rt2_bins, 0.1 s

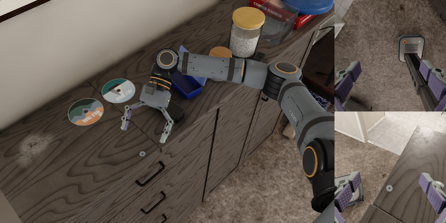R 490 -400 88, 30 79 -54, 95 -32 5, 106. L 402 336 206, 0 0 -100, 0 -100 0, 106. Camera 395 126 846, 3 -63 -77, -100 -3 -1

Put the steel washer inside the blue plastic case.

0 128 128 128 128 128 128 0 128 128 128 128 128 128 0
